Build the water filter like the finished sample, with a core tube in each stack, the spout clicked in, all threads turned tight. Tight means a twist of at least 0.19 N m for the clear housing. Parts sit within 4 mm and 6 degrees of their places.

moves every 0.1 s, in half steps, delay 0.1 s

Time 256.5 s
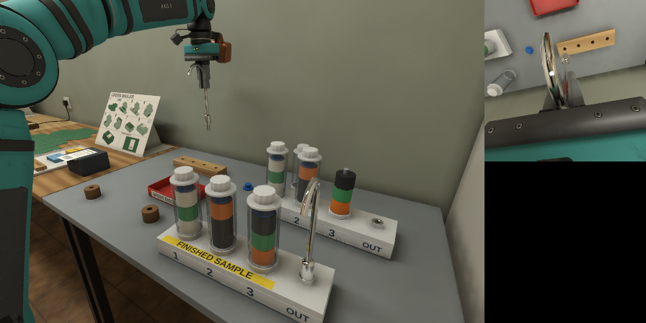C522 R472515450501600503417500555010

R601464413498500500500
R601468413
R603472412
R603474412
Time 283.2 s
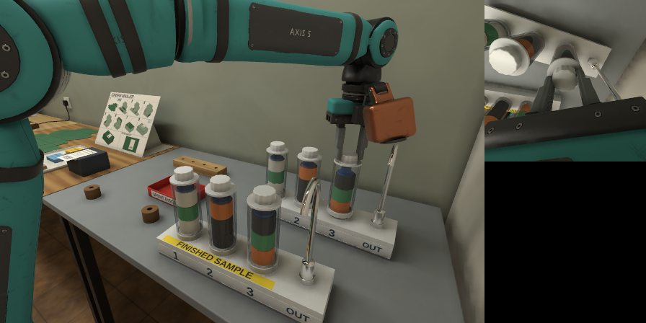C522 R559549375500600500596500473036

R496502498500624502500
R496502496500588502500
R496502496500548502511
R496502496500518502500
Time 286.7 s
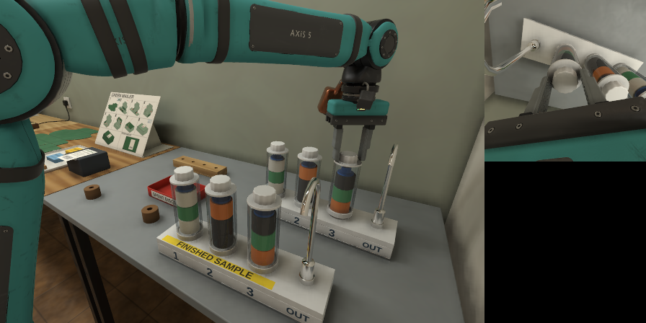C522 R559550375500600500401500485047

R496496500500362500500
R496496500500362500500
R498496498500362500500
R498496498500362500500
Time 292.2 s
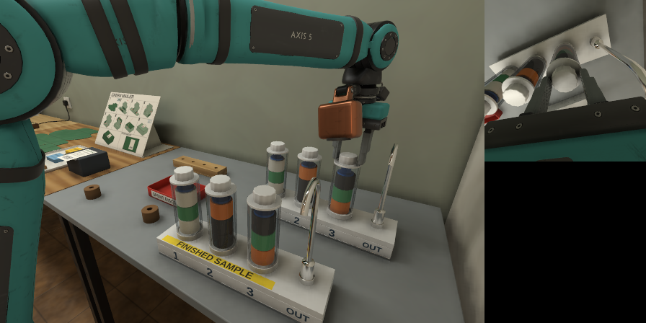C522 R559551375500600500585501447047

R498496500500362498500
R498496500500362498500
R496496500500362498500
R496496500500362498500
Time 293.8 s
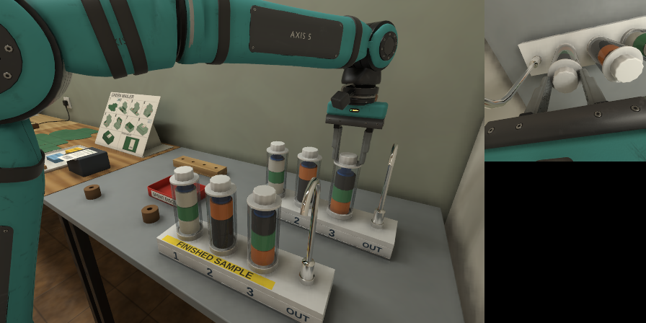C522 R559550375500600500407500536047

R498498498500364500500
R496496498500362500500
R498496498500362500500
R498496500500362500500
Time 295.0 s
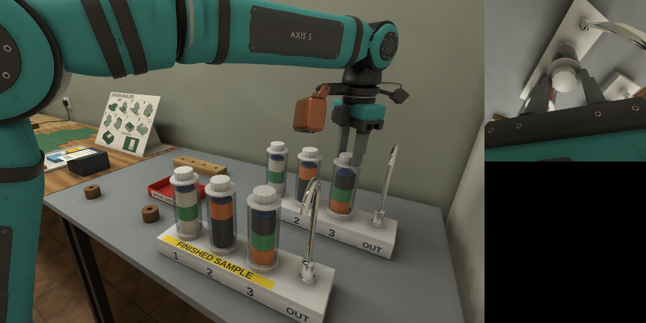C522 R559550375500600500525500403037

R498498498500498500490
R498498498500500500490
R498498498500500500490
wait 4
R498498498500548500500
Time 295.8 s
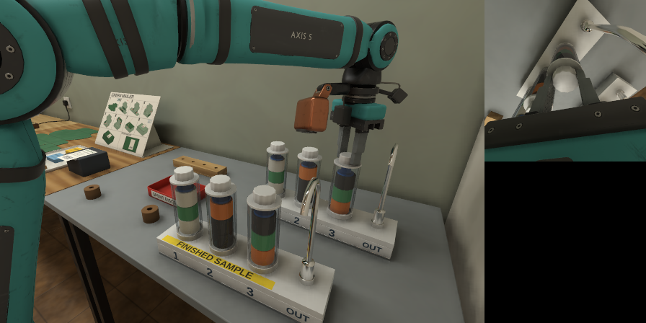C522 R559550375500600500527500404036

R498498498500594500500
R498498498500630500500
R498498498500638500500
R498498496500640500500
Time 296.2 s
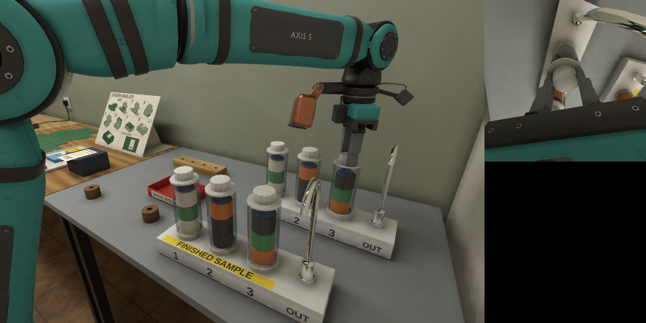C522 R559551375500600500475500403036

R498498496500640500500
R498498496500640500500
R498498496500640500500
R496498496500640500500
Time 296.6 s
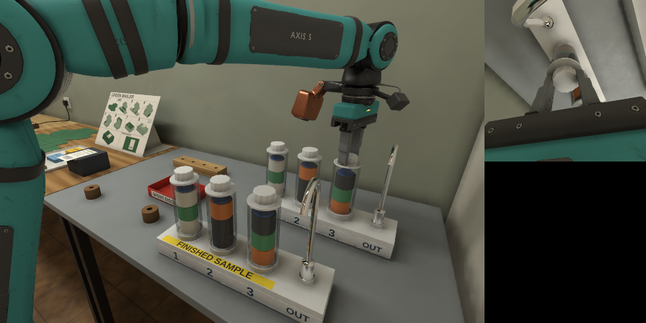C522 R559551375500600500412500453036

R496498496500640500500
R496498496500640500500
R496498496500640500500
R496498496500640500500
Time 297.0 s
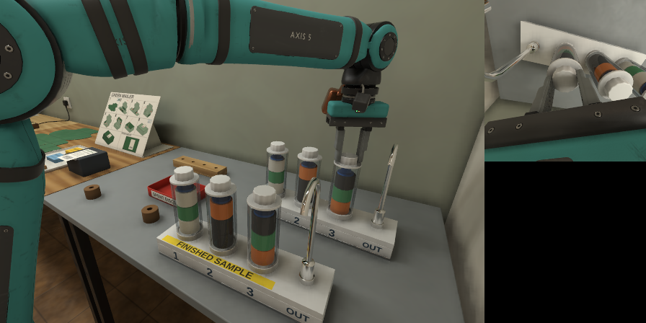C522 R559551375500600500406500534036

R496498496500640500500
R496498496500640502500
R496498496500640502500
R496498496500642500500
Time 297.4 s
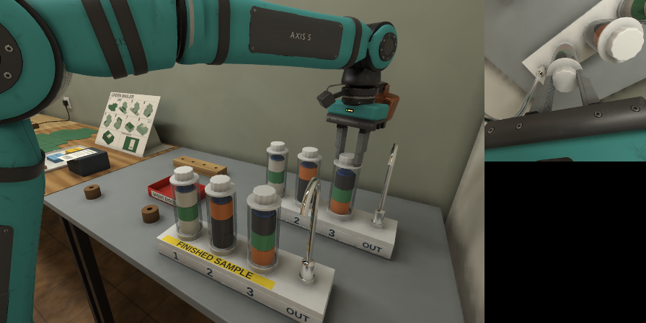C522 R559551375500600500462500593036

R496498498500642500500
R496498498500640500500
R496498498500640500500
R496498498500640500500
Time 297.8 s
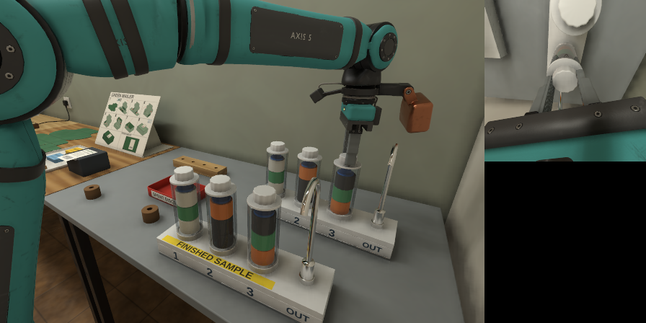C522 R559551375500600500543500590036

R496498498500640500500
R496498498500640500500
R496498498500640500500
R496498498500640500500
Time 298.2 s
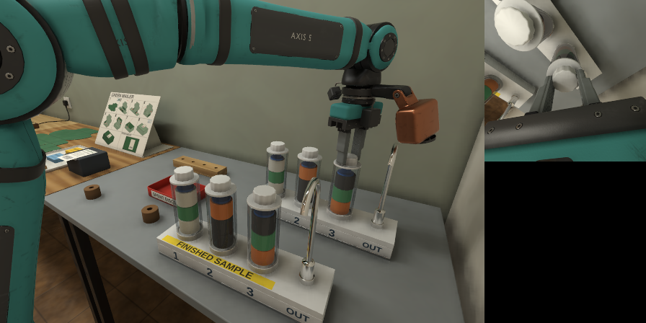C522 R559551375500600500596500528036

R496498498500640500500
R498498498500640500500
R498498498500634500500
R498498498500596500500
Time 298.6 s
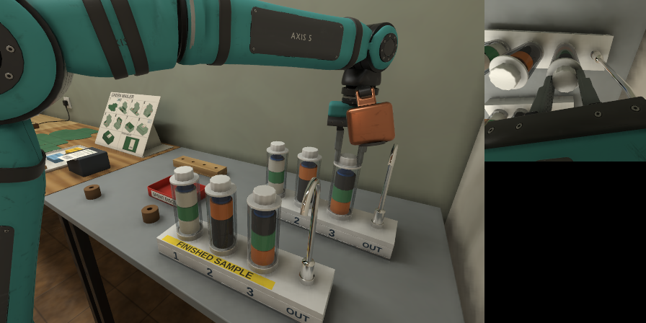C522 R559551375500600500586500448036

R498498498500552500511
R498498498500520500500
hold
hold
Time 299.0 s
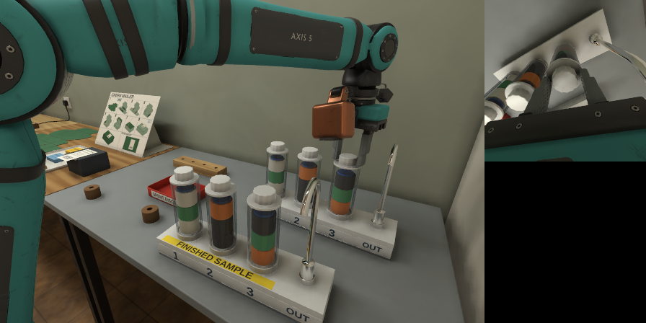C522 R559551375500600500564500423047

R496496500
hold
hold
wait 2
R498496498500460498500
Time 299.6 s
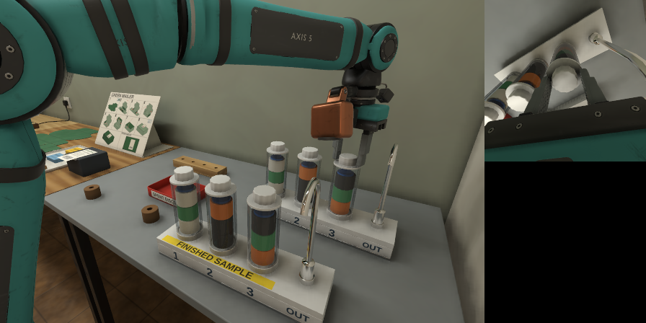C522 R559551375500600500563500423047

R498496498500420498500
R496496498500388500500
R496498500500382500500
R498498500500380500500
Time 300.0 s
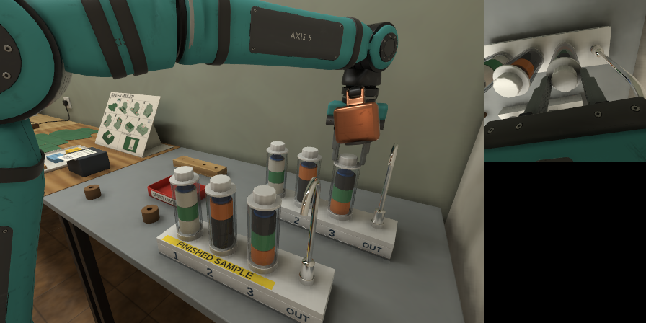C522 R559551375500600500594500467047

R498498500500378498500
R498496500500378498500
R496496500500380498500
R496496500500380500500
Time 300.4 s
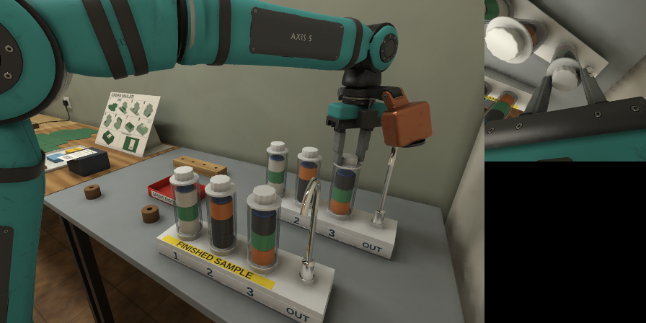C522 R559551375500600500592500539047

R496498498500386500500
R498498498500418500500
R498498498500456498460
R498496500500486498460
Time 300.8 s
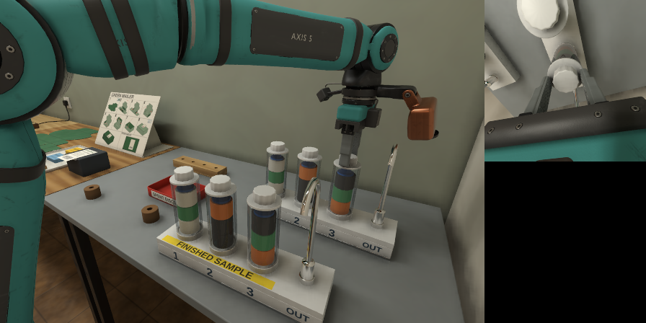C522 R559551375500600500559500581038

R496496500500496500462
R496496498500498500500
hold
hold
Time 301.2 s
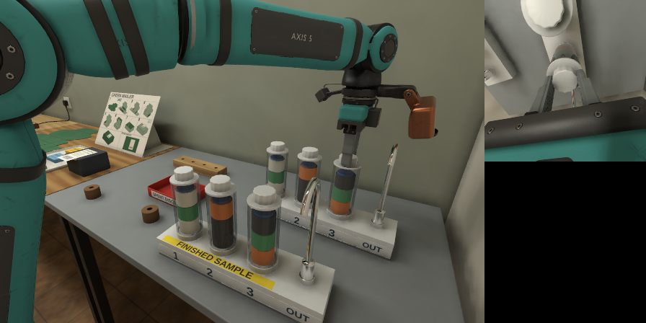C522 R559551375500600500557500582036

hold
R496496498500542500500
R496496498500582500500
R496496498500616500500
R496496498500624500500
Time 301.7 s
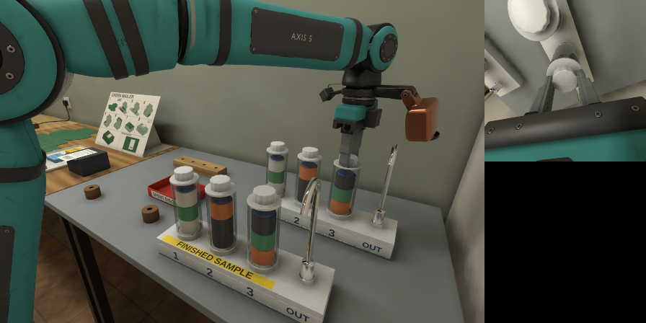C522 R559551375500600500583500556036

R496496500500624500500
R496496500500622500500
R496496500500622500500
R496496498500622500500
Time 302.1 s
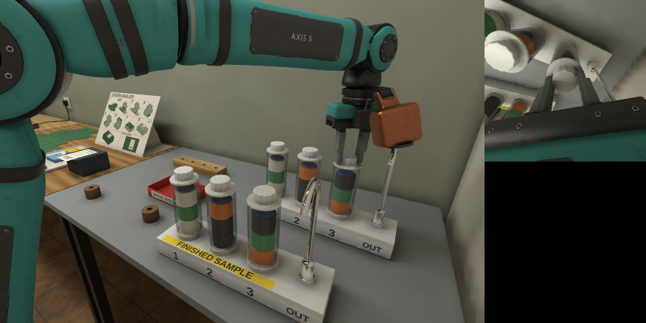C522 R559551375500600500599500485036

R498496498500624500500
R498496498500618500500
R498496500500584500500
R498498500500546500500
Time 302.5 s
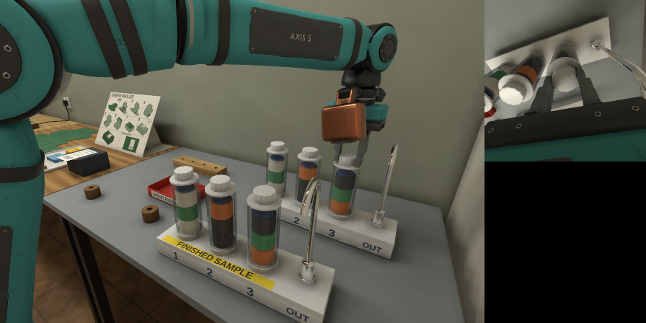C522 R559551375500600500568500427038

hold
R498498498
hold
R498498498500504500516
hold
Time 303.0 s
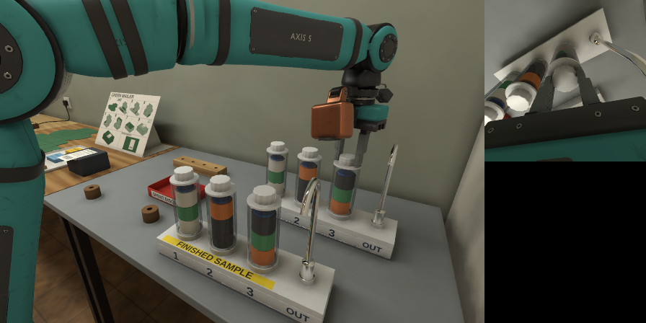C522 R559551375500600500564500423036

hold
hold
R496492500
R498470500
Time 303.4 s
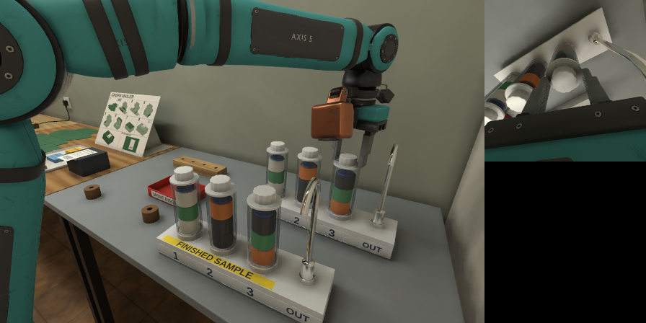C522 R559551375500600500563500422052

R496446498
R485428492
R470424483
R446424473
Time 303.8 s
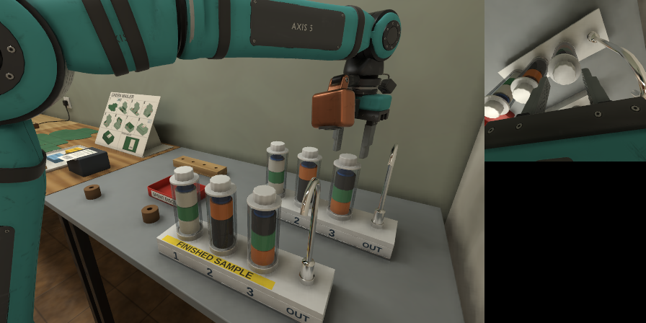C522 R558543374500600500563500422052

R429428463
R418434456
R416440454
R426454459
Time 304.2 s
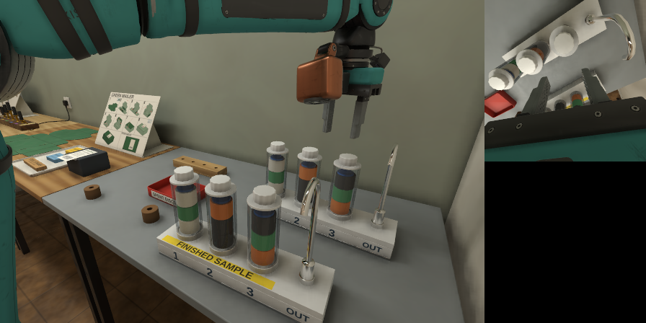C522 R547531368500600500563500422052

R441468468
R462484480
hold
hold
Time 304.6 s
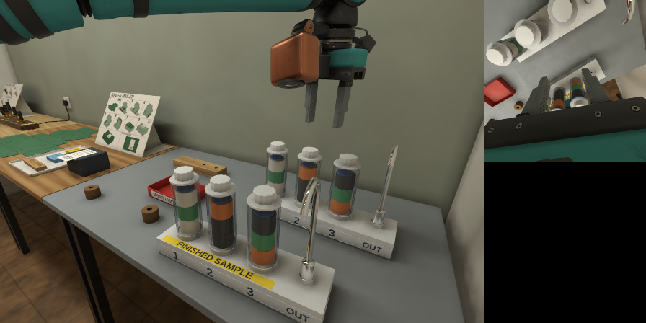C522 R537526363500600500563500422052

hold
hold
hold
hold
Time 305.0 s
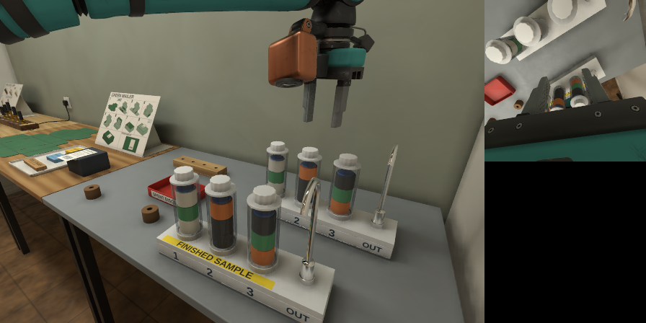C522 R537526363500600500563500422052

hold
hold
hold
hold
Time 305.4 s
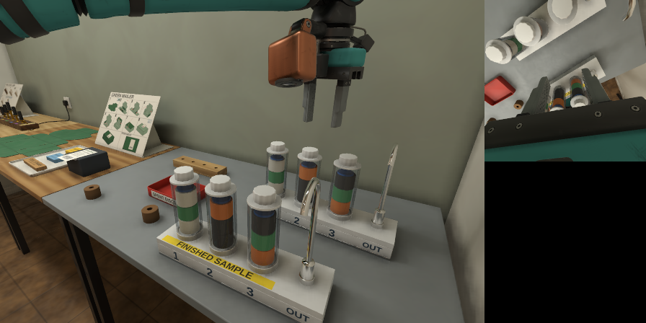C522 R537526363500600500563500422052

done
